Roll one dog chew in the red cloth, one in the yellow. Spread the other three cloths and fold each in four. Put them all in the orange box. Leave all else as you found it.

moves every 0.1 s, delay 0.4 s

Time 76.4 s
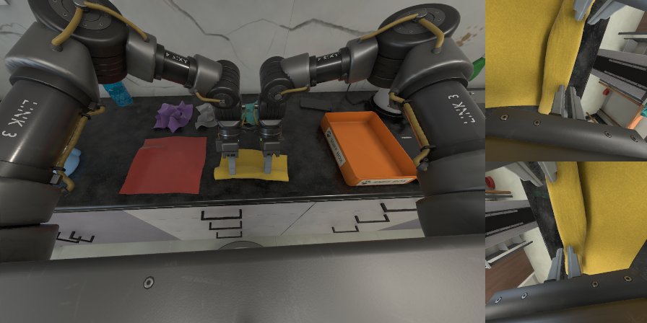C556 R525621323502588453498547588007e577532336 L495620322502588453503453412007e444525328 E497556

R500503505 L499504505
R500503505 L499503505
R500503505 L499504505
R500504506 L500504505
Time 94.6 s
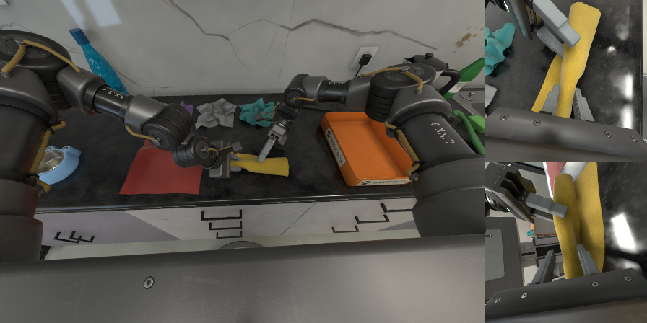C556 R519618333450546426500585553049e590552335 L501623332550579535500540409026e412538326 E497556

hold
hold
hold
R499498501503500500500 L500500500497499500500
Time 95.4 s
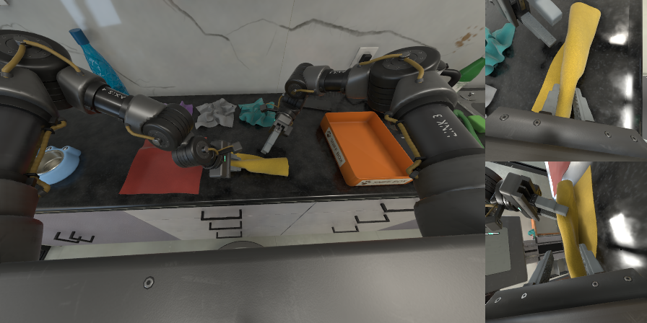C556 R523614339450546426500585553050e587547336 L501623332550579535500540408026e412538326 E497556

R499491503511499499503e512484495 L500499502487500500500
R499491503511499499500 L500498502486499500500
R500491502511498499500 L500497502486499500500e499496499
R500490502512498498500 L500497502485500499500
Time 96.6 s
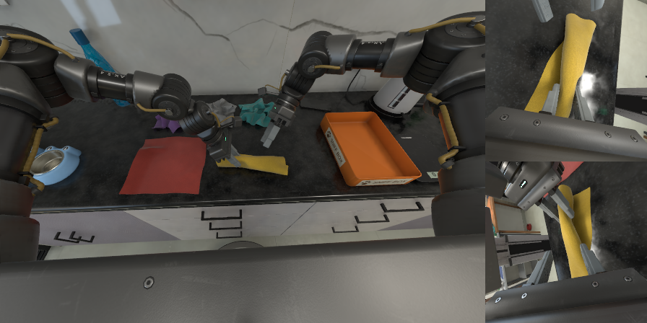C556 R522604341457576452499553585053e599531331 L501621334550586489502486401026e411537325 E497556

R498491498516499498500 L500494503481499500500
R498492497516498498500 L500493503480499499500
R497493497516499498503 L500493503480499499500
R497494497515499497500e499484496 L500493502480500499500
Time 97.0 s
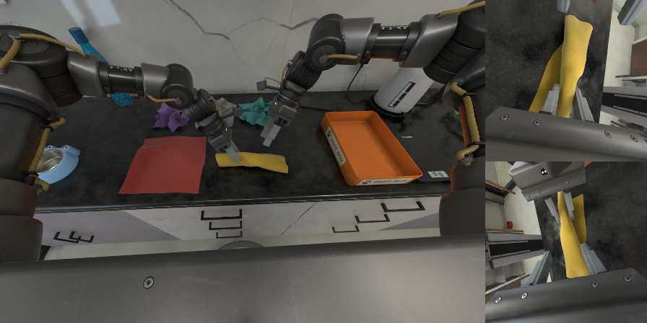C556 R521599341460586467498535594056e602525328 L501618336551580468502462408026e414538327 E497556

R497495498515499497500e498484496 L499492503481500500500
R497496498515499498500e497485496 L500491503481500499500
R498497497515499498500e497489497 L500492503481500499500
R498497498515500498500 L500491503482499499500
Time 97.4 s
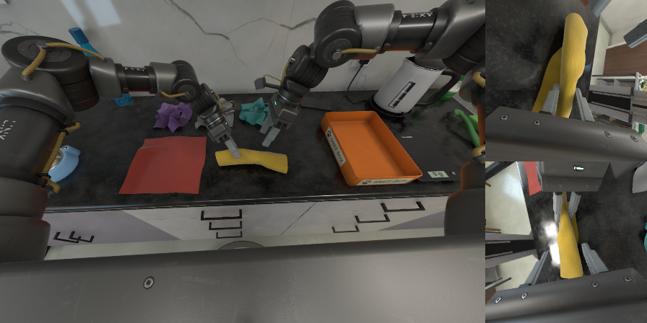C556 R520597340463592486497514599059e603520326 L501615337552568448503438421026e421542329 E497556

R497497498514500498503 L500491503483499499500
R497499498514500498500 L500491502483500499500
R497498499514500498500 L500491503483500499500
R497499499513500498500 L500491503484500499500
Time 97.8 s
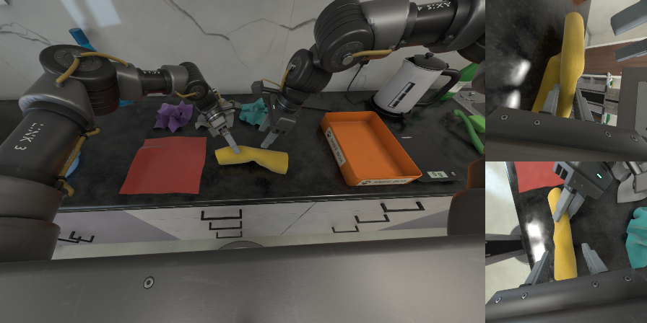C556 R520596339466594505496494600059e602515325 L500613338553552433502420440026e429546330 E497556

R498500500512500499500 L500491503484499499500
R497500500511500499500 L500492502485500499500
R498500500511500499500 L500492502486500499500e507516499
R498500500510501498500 L500493501487500499500e503516499
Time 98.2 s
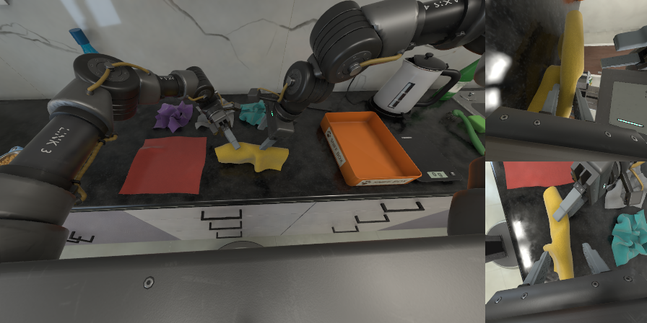C556 R519595339469592523496475597062e598512325 L500609340554535423502409459026e438550330 E497556

R498501500510501499500 L499493502488499499500e498515500
R498500501509500499500 L499493502489499499500e500514499
R498500500507500499500 L499494502491500499500e500512499
R500500500504500499500 L501497501494500500500
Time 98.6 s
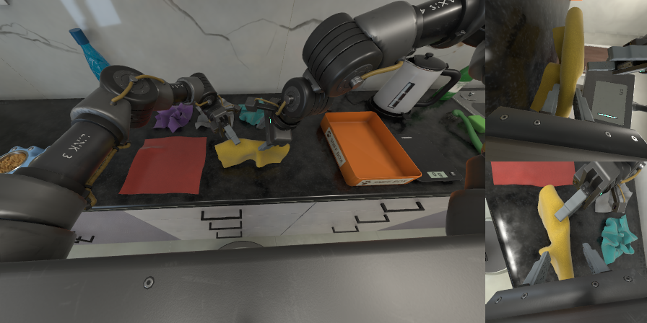C556 R518595339470588537496460592062e592509326 L500606340554519418501402478026e441556330 E497556

hold
R500500500 L500499500
hold
hold
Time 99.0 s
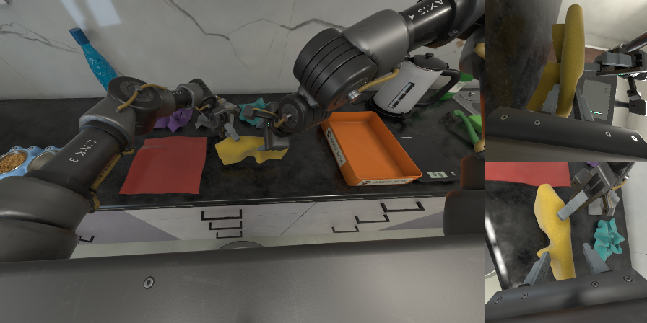C556 R517595339472584546496451587062e586508327 L500604341554507416500400492026e442561330 E497556

hold
hold
hold
hold
hold
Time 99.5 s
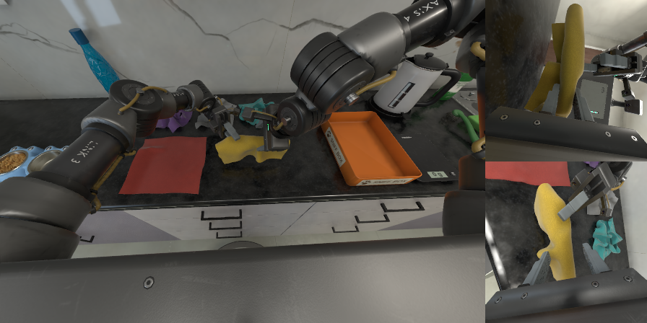C556 R517595339472584547495450587062e586508327 L500604341555506416501400493026e441561330 E497556

R498504502
R496509505
R495514508
R495516509500500500497 L500500500
R494516509e494514507
R494515508501500500496
R495513507
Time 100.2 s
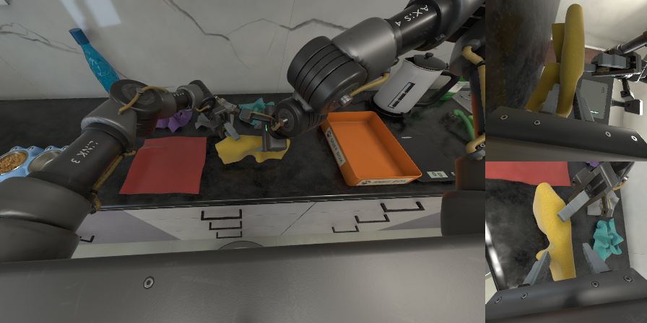C556 R516598341472584547495450587062e585511328 L500604341555506416501400493026e442561330 E497556

R496511506
R498506504
hold
hold
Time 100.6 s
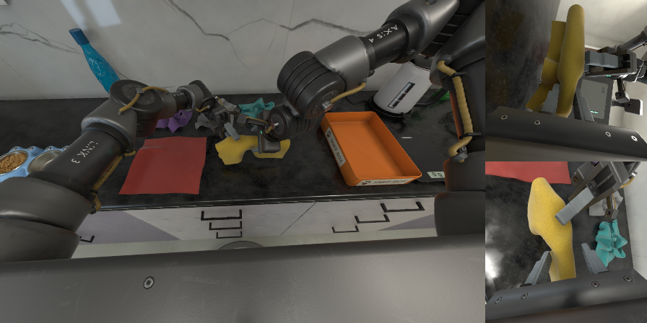C556 R514604344472584547495450586058e583517331 L500604341555506416501400493026e442561330 E497556

hold
hold
R500500500
R500500500500500500496
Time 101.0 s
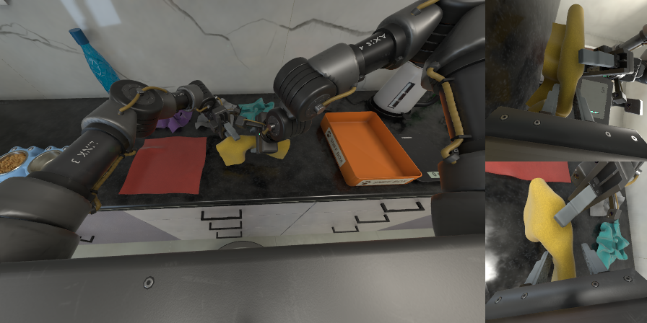C556 R513606345472583547495450586058e582518332 L500604341555506416501400493026e442561330 E497556

hold
R500500499500500500496
hold
R500500500500500500496
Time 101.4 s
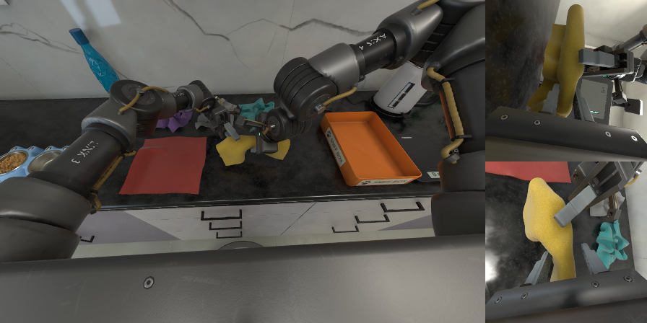C556 R513606345472583547495450586054e583518332 L500604341555506416501400493026e442561330 E497556

hold
R500500500500500500496
hold
R500500500500500500496
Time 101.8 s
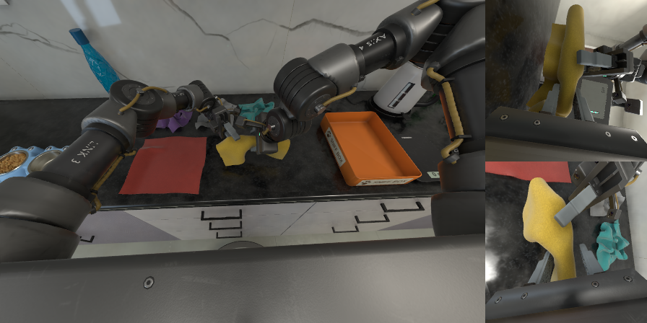C556 R513606345472583547495450586046e583518332 L500604341555506416501400493026e442561330 E497556

hold
R500499500500500500496
hold
R500499500500500500496
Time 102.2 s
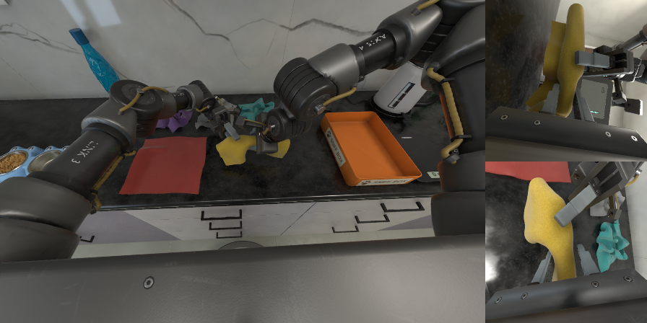C556 R513606345472583547495450586038e583518332 L500604341555506416501400493026e442561330 E497556

R500500500
R500500500500501500496
hold
R500500500500500500496
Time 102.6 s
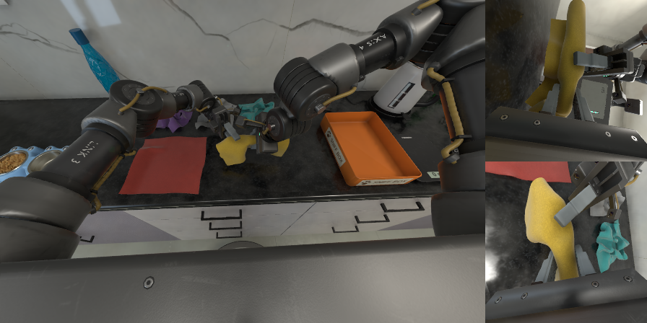C556 R513606345472584547495450586031e583518332 L500604341555506417500400493026e442561330 E497556

hold
R500500500500500500496
hold
hold
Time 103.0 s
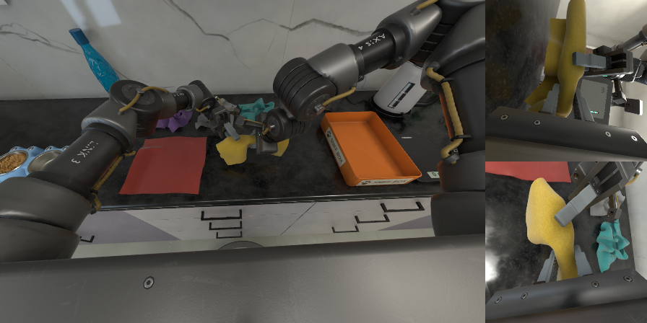C556 R513606345472584547496450586029e582518332 L500604342555506417501400493026e442561330 E497556

hold
hold
L501500499500500499516
L501500499500500499524
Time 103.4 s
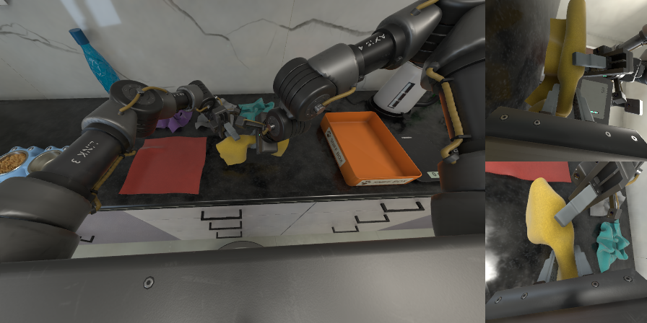C556 R513606345472584547496450586029e582518332 L500604342555506417501400493026e442561330 E497556

hold
hold
hold
L499500500
L496499503501500500500e496500500
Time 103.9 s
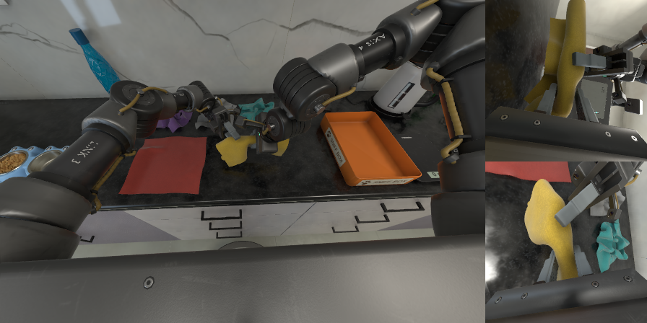C556 R513606345472584547496450586029e582518332 L500604341555506417500400493050e442561330 E497556

L492499505502500501500e494498500
L485497506504500501500e484494500
L480496504506500500500
L476493503508500500500
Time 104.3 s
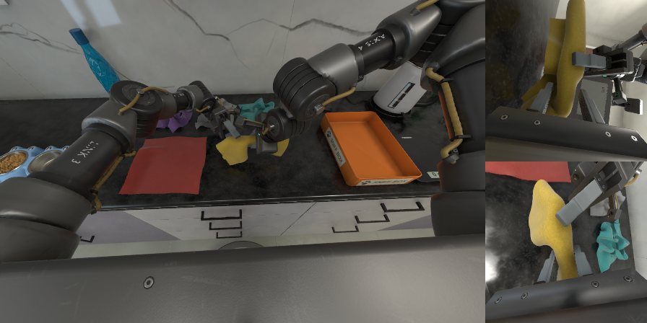C556 R513606345472584547496450586029e582518332 L500604342555506416500400493050e441561330 E497556

L477493501508500500500
L484495500506500501500
L493498499
hold
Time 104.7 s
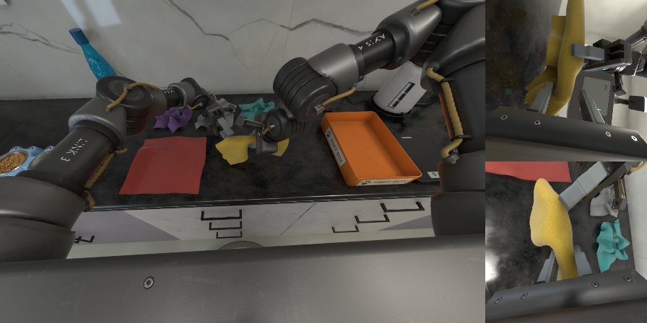C556 R513606345472584547496450586029e582518332 L493602343555512417500401486050e434557330 E497556

hold
R500499500
hold
hold
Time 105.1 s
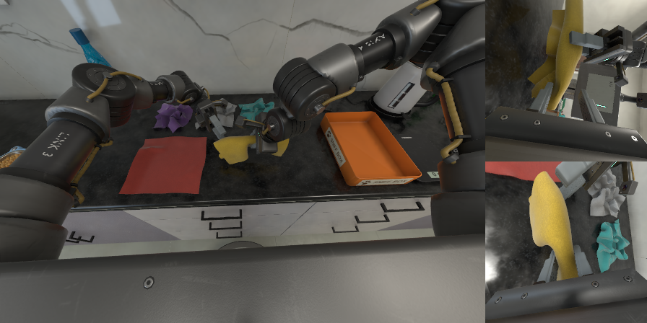C556 R513606345472584547496450586029e582518332 L489601344555517418501402480050e430553330 E497556

L500500500
hold
hold
hold
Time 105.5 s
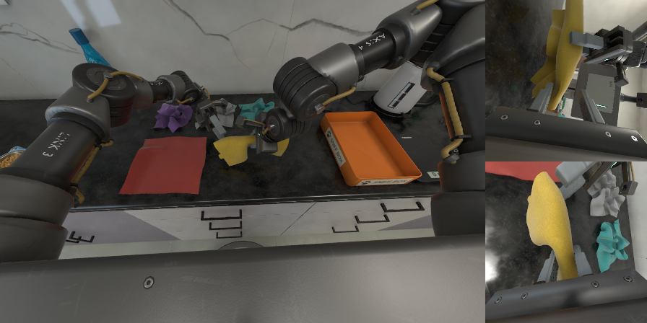C556 R513606345472584547496450586029e582518332 L489601344554517418501402480050e430553330 E497556

hold
hold
hold
hold
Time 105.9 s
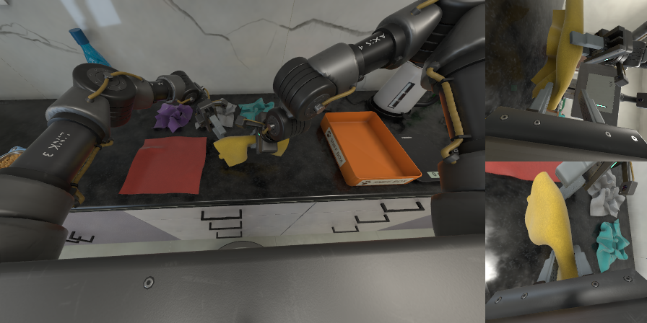C556 R513606345472584547496450586029e582518332 L489601344554517418501402480050e430553330 E497556

hold
L500499501504500500500
L499497503508501500500
L499496503512501500500
L499496502513500501503
L499496502514500501500
L499495502515500501500
L500495502516500500500
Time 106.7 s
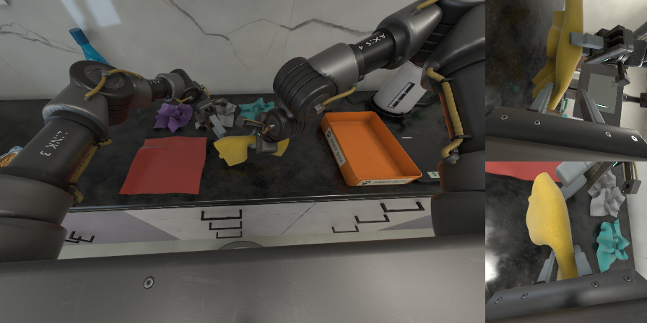C556 R513606345472584547496450586029e582518332 L489600344554522419501403474050e429549330 E497556

L500494502517500501500
L500494501518500501500
L499494500518500501500
L499494499518500501500
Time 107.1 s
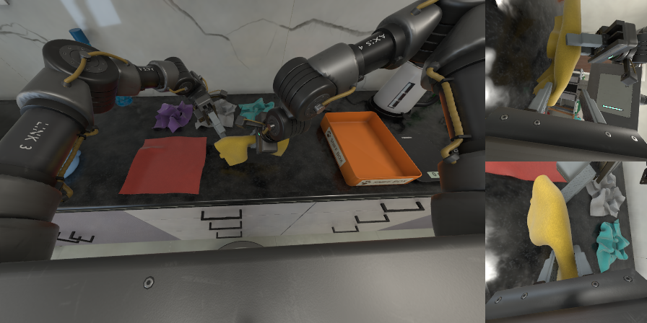C556 R513606345472584547496450586029e582518332 L489599345554538425502410456053e425539329 E497556

L500494499519500501503
L500494498520500501500
L500494498520500501500
L500494497520500501500
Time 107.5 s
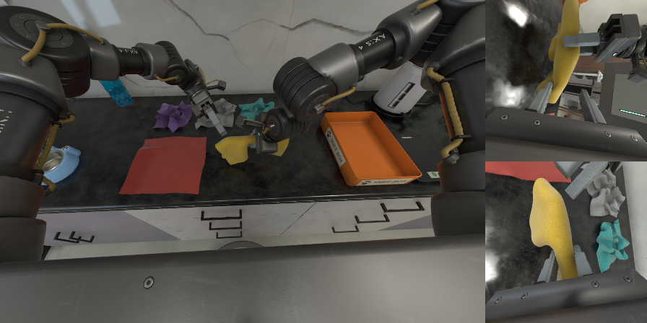C556 R513606345472584547496450586029e582518332 L488597345553555436503423436053e420528326 E497556

L501495497520500501500
L501496496520500501500
L501497495520500501500
L501498495521500501503
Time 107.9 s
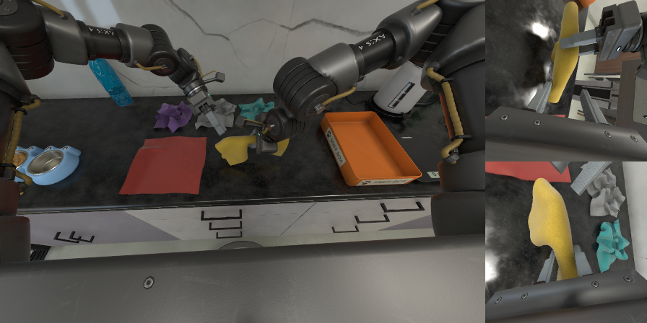C556 R513606345472584547496450586029e582518332 L489595345552571453504443418056e414517321 E497556

L502498495521500501500
L502499495520500501500
L502500495520500501500
L502502495520499501500
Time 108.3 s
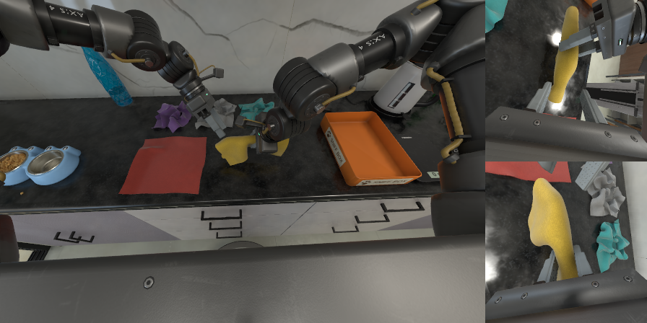C556 R513606345472584547496450586029e582518332 L489593343551582474504467406056e408509316 E497556

L502502495520499500500
L502503495520500501500
L502503496519500501503
L502503497519500501500
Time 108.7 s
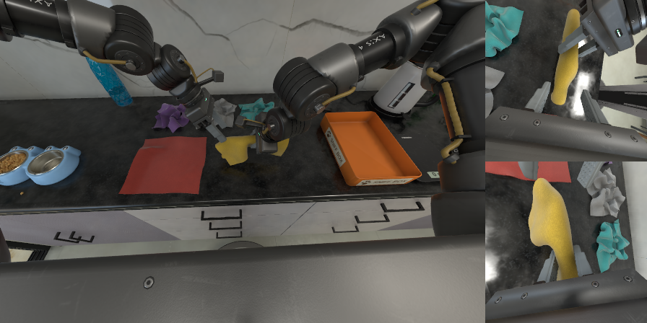C556 R513606345472584547496450586029e582518332 L490593341550586498504495400059e406504312 E497556

L503503497518500501500
L503504498518500501500
L503505498517500501500
L502505498516500501500
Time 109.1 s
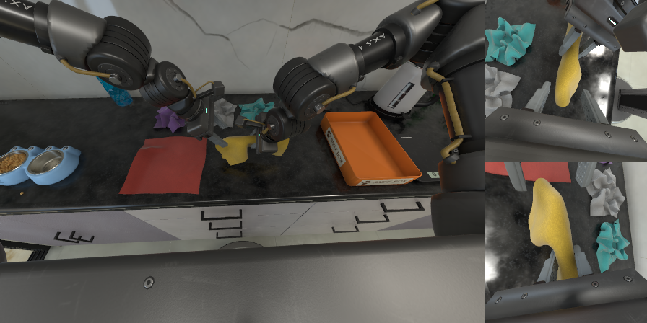C556 R513606345472584547496450586029e582518332 L491594340549585521505521402059e406502311 E497556

L502504499515500501500e514503507
L502504499515500500500e515504508
L502504499514500500503e516507509
L502504499513500500500
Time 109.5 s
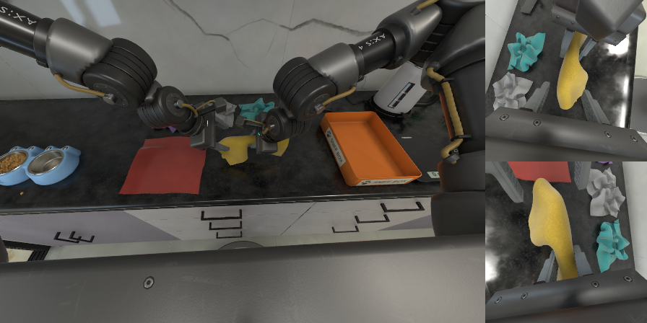C556 R513606345472584547496450586029e582518332 L492596339548578540504544410062e409502313 E497556

L502504500511500501500
L503505503507500500500
L505507506503500500497
L506509508
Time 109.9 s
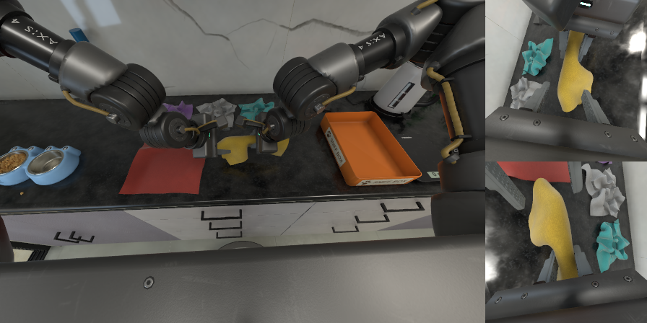C556 R513606345472584547496450586029e582518332 L492598338548569555504560420063e415505316 E497556

L507510509500500500497
L508510509
L508510509e501516507
L507508508e501515506
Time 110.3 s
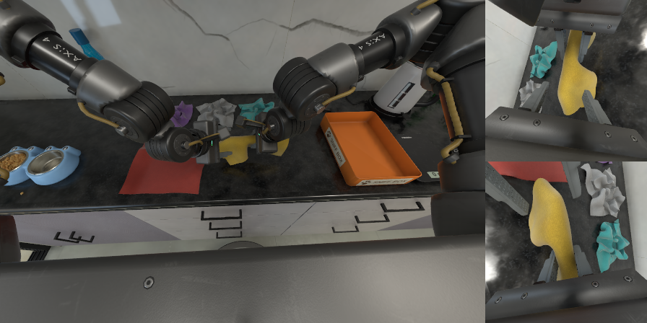C556 R513606345472584547496450586029e582518332 L494600340548564560504567426062e418510319 E497556

L505507507e500513505
Le501507503
hold
hold
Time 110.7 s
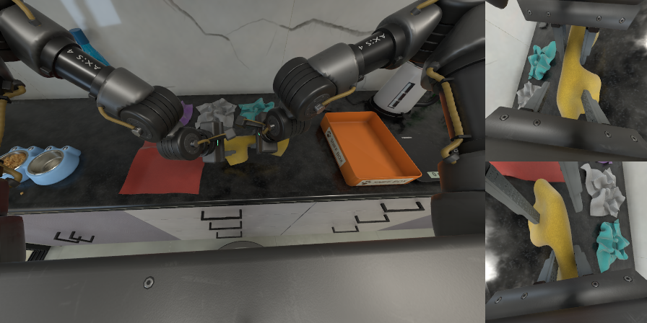C556 R513606345472584547496450586029e582518332 L497604343548564560504567426061e418515322 E497556

L500500500
hold
L500500500500500500496
hold
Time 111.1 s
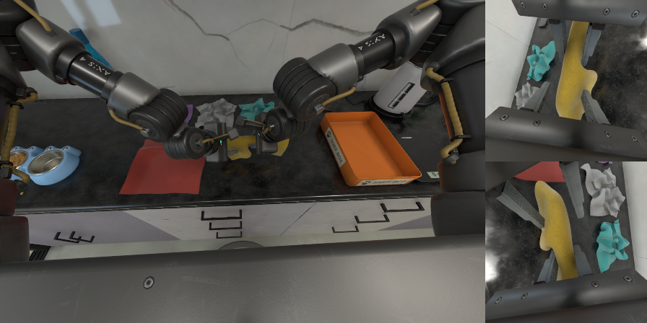C556 R513606345472584547496450586029e582518332 L498606345548564560504567426061e418517323 E497556

hold
L500500500500500500496
hold
L500500500500500500496
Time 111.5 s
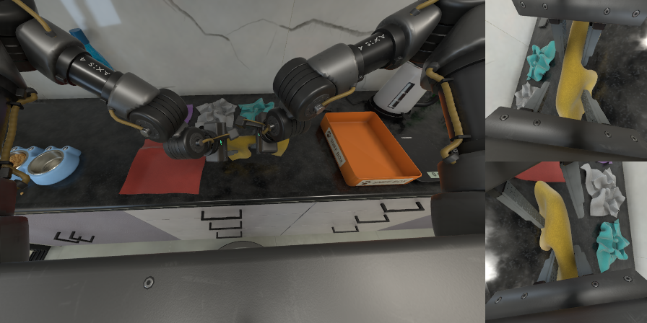C556 R513606345472584547496450586029e582518332 L498606345548564560504567426057e418517323 E497556

hold
L500499500500500500496
hold
hold
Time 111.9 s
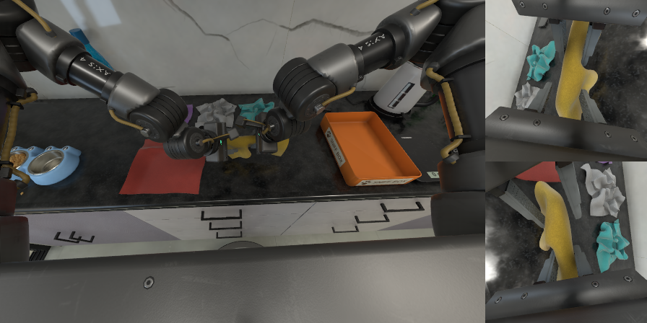C556 R513606345472584547496450586029e582518332 L498606345548564560504567426049e418517323 E497556

hold
L500500500500500500496
hold
L500500499500500500496
hold
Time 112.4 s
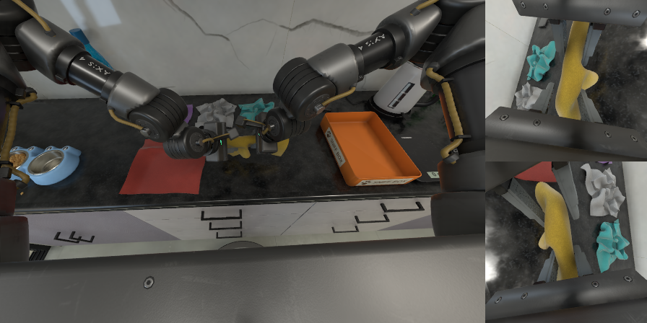C556 R513606345472584547496450586029e582518332 L498605345548564560504567426045e418517323 E497556

L500500500500500500496
hold
L500499500500500500496
hold
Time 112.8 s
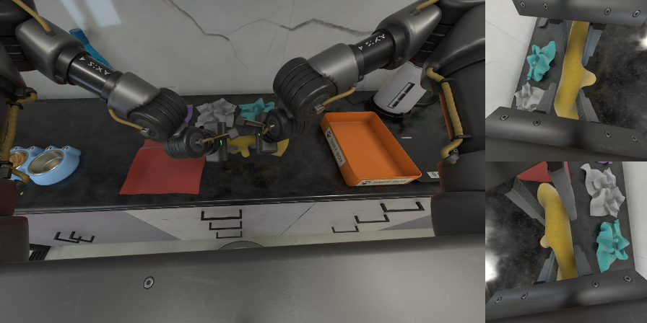C556 R513606345472584547496450586029e582518332 L498606345548564560504567426037e418517323 E497556

L500499500501500500496
hold
hold
hold
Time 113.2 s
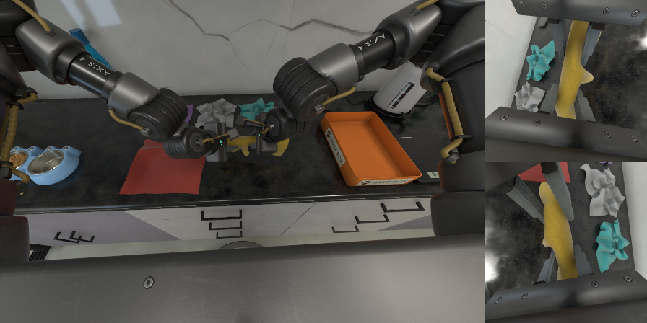C556 R513606345472583547496450586029e582518332 L498606345548564560504567426030e418517323 E497556

L500500500500499500496
hold
hold
hold
hold
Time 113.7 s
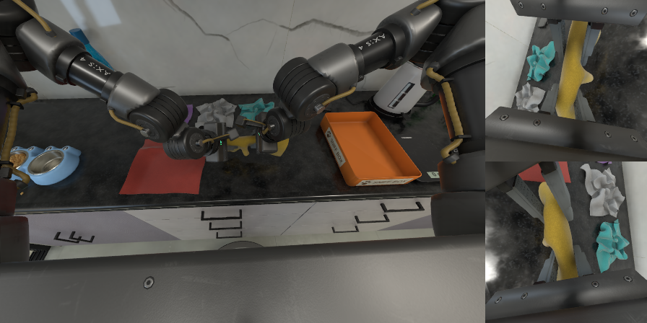C556 R513606345472584547496450586029e582518332 L498606345548564560503567426028e419517323 E497556

R500500499500500500519 L500499500
R500500498500500500533 L500498500
R501498498 L500498500499499499505
R501496498
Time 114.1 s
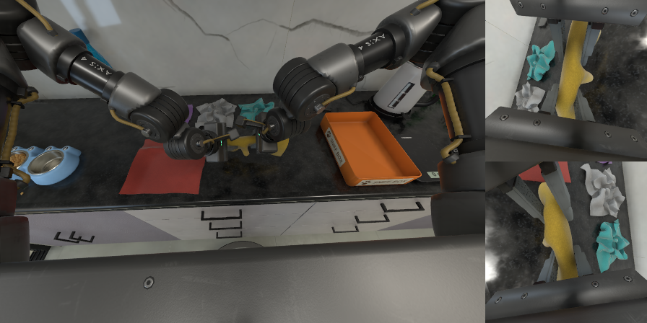C556 R513606345472584547496450586029e582518332 L498606345547564560503567426028e419517323 E497556

R503491496 L500500500500500500500
R504487493
R506483490
R506482489
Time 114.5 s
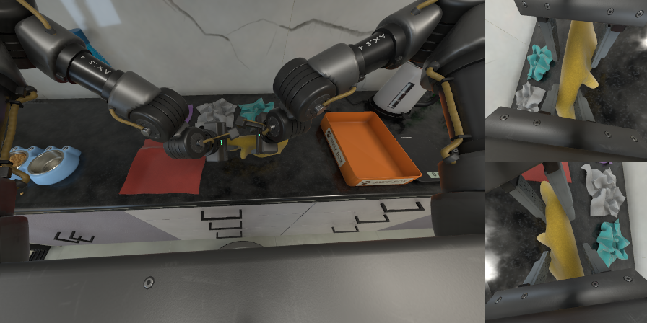C556 R513606345472584547496450586062e582518331 L498605345547564560505566425028e419516322 E497556

R505484490
R504488493 L500500500499500500500
R503494496 L500500500496500500500
R501497499 L500500500493500499500
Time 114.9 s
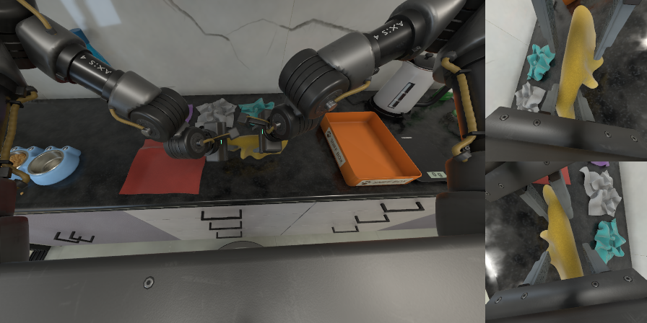C556 R515600341472584547496450586062e584512329 L498605345547564560504567426028e419516323 E497556

L500499499490500499500
L499500499488500499500
L500499498486500499500
L500500498485500499500
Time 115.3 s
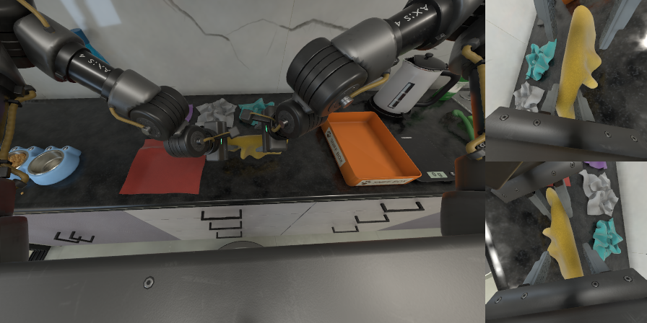C556 R516597339472584547496450586062e584509327 L498605345547567557504563423028e418515322 E497556

L501499499484500499500
L500500499484500499500
L500500499483500499500
L500500498482500499500e495499498
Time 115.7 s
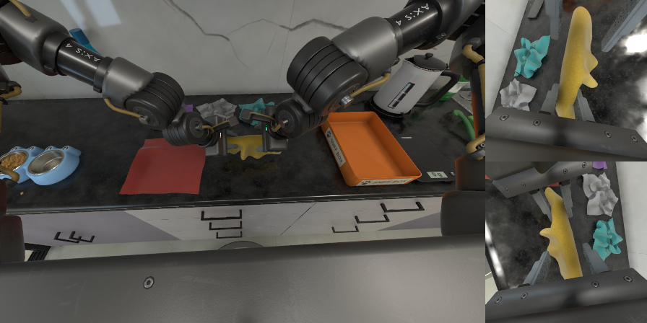C556 R516596339472584547496450586062e585509327 L498605344548576544505548413028e415513320 E497556

L500500498481500499500
L500500498481501499500
L500500498480500498500
L500499498479500498500
